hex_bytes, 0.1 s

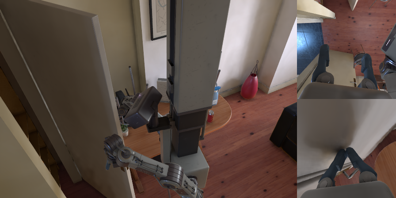R -340 1158 996, -62 69 -38, -32 22 92, 0. L -193 898 569, -7 99 9, 98 5 21, 72. Base. Camera 2388, -4 66 75, 100 6 0

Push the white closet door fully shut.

8937648BF7D681182DFFF800800800800800800000800800800
